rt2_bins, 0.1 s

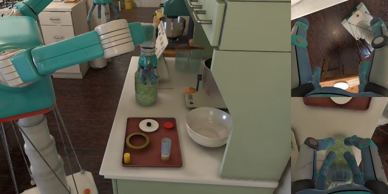R 511 -214 1033, 1 -1 -100, -40 92 -1, 28, tips 0 -21 123, 21 0 123, 0 21 123, -20 0 123. L 420 91 1231, 0 0 -100, 0 -100 0, 126, tips 0 73 123, 73 0 123, 0 -73 123, -73 0 123. Base. Camera 116 -1025 1530, 36 76 -54, 91 -42 0

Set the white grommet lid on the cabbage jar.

0 122 115 115 128 128 128 197 128 128 128 128 128 128 128 128 128 128 128 128 128 128 128 128 128 128 0 128 128 128 128 128 128 128 128 128 128 128 128 128 128 128
